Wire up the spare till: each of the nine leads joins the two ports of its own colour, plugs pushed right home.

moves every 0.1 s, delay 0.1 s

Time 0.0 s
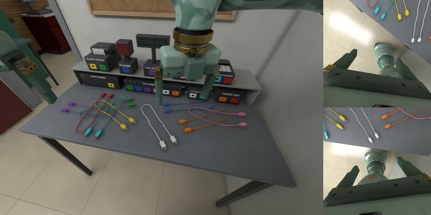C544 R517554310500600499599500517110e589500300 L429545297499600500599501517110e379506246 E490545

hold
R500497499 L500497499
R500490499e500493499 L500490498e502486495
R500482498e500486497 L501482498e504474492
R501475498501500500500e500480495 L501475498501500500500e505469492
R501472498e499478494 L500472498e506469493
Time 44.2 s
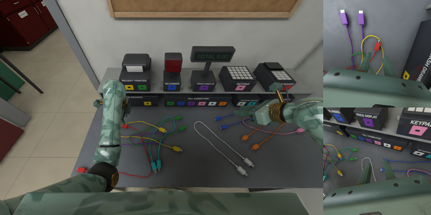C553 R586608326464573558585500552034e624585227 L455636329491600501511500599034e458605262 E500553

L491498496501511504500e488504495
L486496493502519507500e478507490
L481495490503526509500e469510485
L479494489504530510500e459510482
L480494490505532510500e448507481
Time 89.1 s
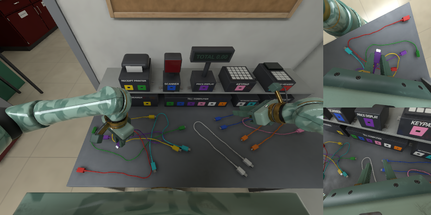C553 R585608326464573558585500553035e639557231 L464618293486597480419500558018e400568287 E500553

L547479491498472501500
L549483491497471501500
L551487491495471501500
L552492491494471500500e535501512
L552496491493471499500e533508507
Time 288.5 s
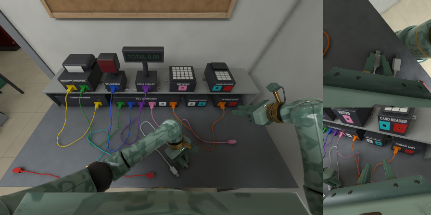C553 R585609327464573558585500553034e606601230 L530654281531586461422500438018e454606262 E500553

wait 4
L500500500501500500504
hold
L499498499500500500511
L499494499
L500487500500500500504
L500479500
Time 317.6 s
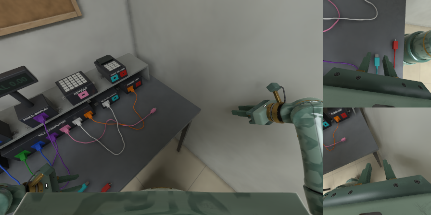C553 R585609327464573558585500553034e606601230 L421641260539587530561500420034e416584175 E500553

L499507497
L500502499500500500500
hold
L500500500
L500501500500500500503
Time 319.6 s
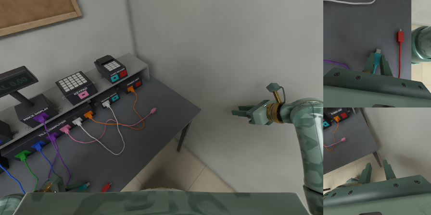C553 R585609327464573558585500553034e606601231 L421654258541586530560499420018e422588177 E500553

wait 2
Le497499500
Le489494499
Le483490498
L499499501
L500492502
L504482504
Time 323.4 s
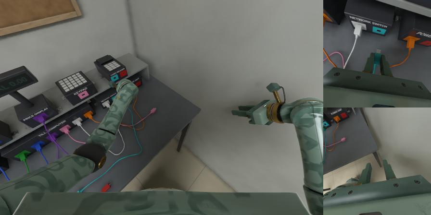C553 R585609327464573558585500553034e606601230 L445644364463586536571501571018e447599275 E500553

L496507501
hold
hold
hold
hold
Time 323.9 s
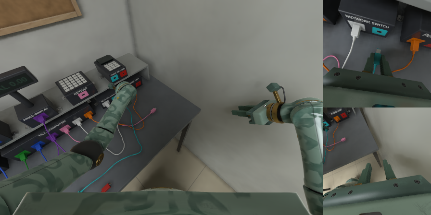C553 R585609327464573558585500553034e606601230 L444648366464586536571500571018e445598276 E500553

hold
L500500499
hold
hold
L496500502
L492500504
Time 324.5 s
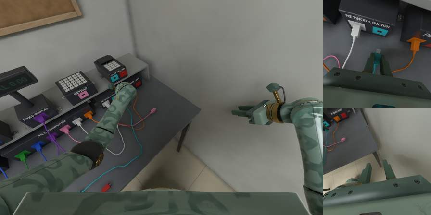C553 R585609327464573558585500553034e606601230 L443648365464586536571500571018e445598276 E500553

L487499508
L483499512500499500500
L482499513
L484499512
L487500510
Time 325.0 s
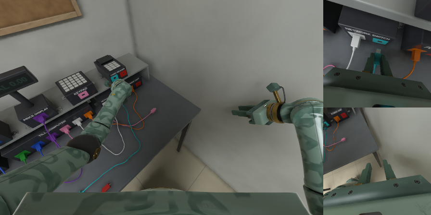C553 R585609327464573558585500553034e606601230 L437648370463586535570501571018e442595281 E500553

L490500508
L492499508501500501500
L492500507
L491500507
L491500507
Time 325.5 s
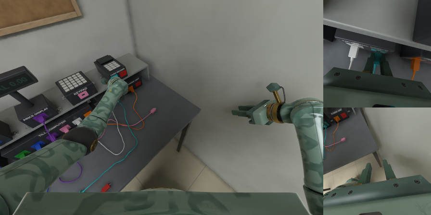C553 R585609327464573558585500553034e606601231 L432649375463586536570501571018e440591285 E500553

L490500508
L490500508
L492500506
hold
hold
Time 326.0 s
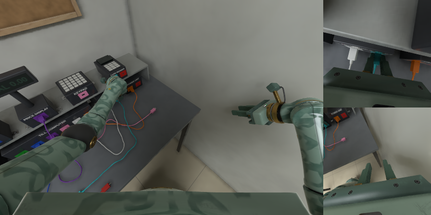C553 R585609327464573558585500553034e606601231 L430649376464586535571501571018e439589287 E500553

hold
L494500504
L496500503
L498500501
L499500499500500501510
L499500499500500500503
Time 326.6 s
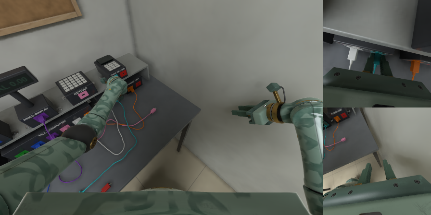C553 R585609327464573558585500553034e606601230 L431649376464586536570500571018e440590286 E500553

L501499499500499500507
L503494497
L506488494
L512481488500501500500
L519476482500502500500e505517482
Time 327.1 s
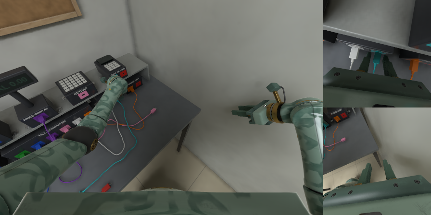C553 R585609327464573558585500553034e606601230 L432646374463586535570501571034e441591285 E500553

L529476476500507500500e508520476
L537479472500513500500e510521472
L542484472500521500500e506519471
L544488476500529501500e499516474
L542491482500534501500e491511481
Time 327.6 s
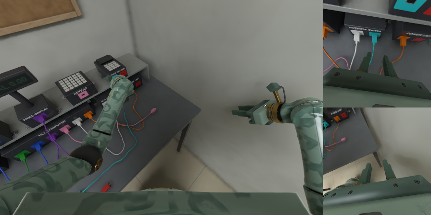C553 R585609327464573558585500553034e606601230 L448635362471586542582500557034e444601272 E500553

L539494487500536500500e485506489
L534496493499536500500e481501497
L530497498499537500500
L529498502500537500500
L530501504500536500500
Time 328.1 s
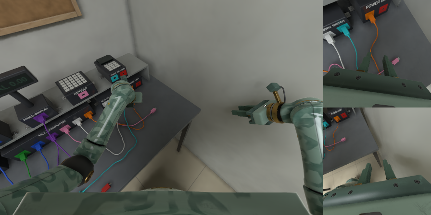C553 R585609327464573558585500553034e606601230 L467631357501586551600501496034e437604267 E500553

L534507505500535500500
L536514504500532499500
L533522502500524499500
L528526500500516500500
L518522499500509500500
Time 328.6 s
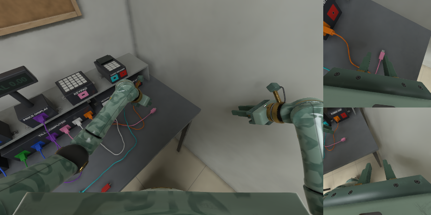C553 R585609327464573558585500553034e606601230 L485637359529586541582500442034e434599274 E500553

L509516499
L503508499
L501503499500501500500
hold
hold
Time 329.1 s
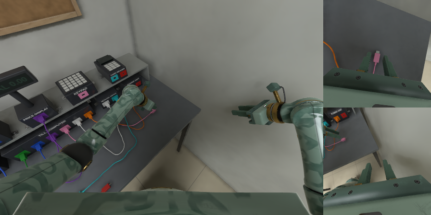C553 R585609327464573558585500553034e606601230 L490644358532586539576500436034e437599275 E500553

hold
hold
hold
L500499500
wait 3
L500502500
L501506499
L501512498500499500500
L501516498
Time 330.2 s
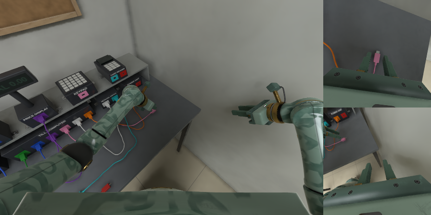C553 R585609327464573558585500553034e606601230 L490646358533586539576500435034e437599275 E500553

L501517498
L501515498
L500511499
L500507500
hold
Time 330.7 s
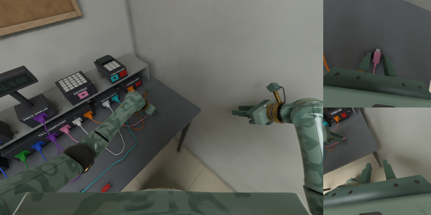C553 R585609327464573558585500553034e606601230 L491654357532586539577500436034e438600274 E500553

hold
hold
L499500499500500500466
hold
hold
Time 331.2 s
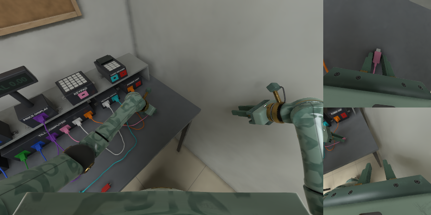C553 R585609327464573558585500553034e606601230 L491654357532586539577500436018e438600274 E500553

L500499500
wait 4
L500493500
L499484499500499500500
L495472497500496500500
L490462495500493500500
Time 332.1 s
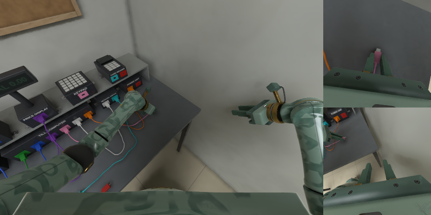C553 R585609327464573558585500553034e606601230 L490651358532586539577500436018e438600274 E500553

L481457492499487500500
L472458488499481500500
L463464485500475500500
L457472482500470500500
L452481480500466500500
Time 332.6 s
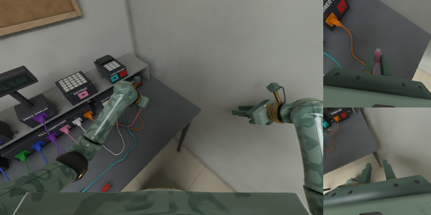C553 R585609327464573558585500553034e606601230 L479631353520586546592500460018e433603268 E500553

L449487479500465500500
L447488478500464500500
L447487478499463500500
L449484478499464500500
L449481478500465500500
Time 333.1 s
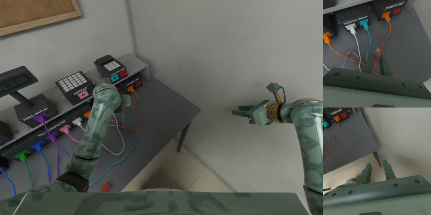C553 R585609327464573558585500553034e606601230 L452622342489586550597499522018e437609256 E500553

L449481483500468501500
L451485491499473501500
L457491503499481501500e500494516
L464497512500488500500e487494517
L475500514
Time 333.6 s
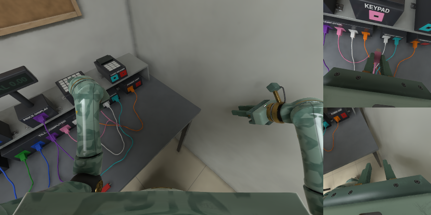C553 R585609327464573558585500553034e606601230 L427614336466586538574500567018e445608257 E500553

L485500510
L493499505
L498500501
hold
hold
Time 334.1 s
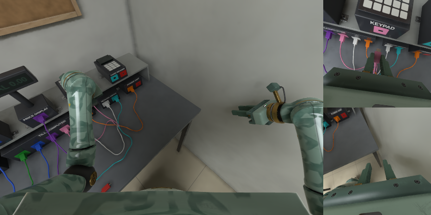C553 R585609327464573558585500553034e606601230 L419614340464586536571499571018e440607261 E500553

hold
hold
L501500500
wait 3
L497499502500499500500
L493499505
L487499509500499501500
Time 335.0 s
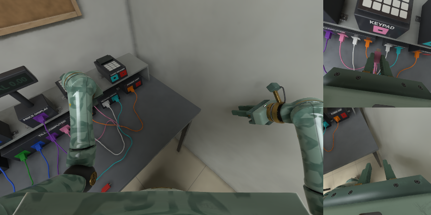C553 R585609327464573558585500553034e606601230 L419614341464586536571500571018e440607262 E500553

L483499512
L481499514499500501500
L483499513
L487499510
L490499509501499500500
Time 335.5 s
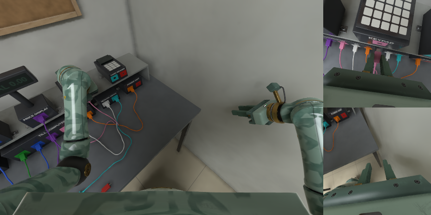C553 R585609327464573558585500553034e606601230 L411614347463586535570501571018e434604267 E500553

L492499507
L493500507501500501500e489496503
L491501507
L490501508
L491501507
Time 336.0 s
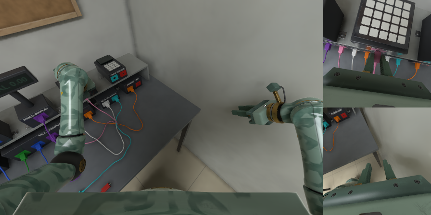C553 R585609327464573558585500553034e606601231 L407614351463586535570501572018e430602270 E500553

L492501507
hold
hold
R490502500499497499500 L493501505
R481505496498494499500 L495501503
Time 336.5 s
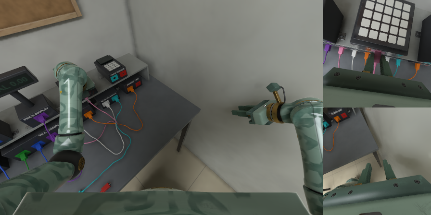C553 R585609327464573558585500553034e606601231 L406614352463586535570501571018e429601271 E500553

R467509490497489498500 L498500501
R456513485497484497500e495503502 L500500499501499500508
R450515482497482497500e491506504
R448515481496482497500e490506507 L501499499500500500515
R448515481497484496500e488507508 L502496497
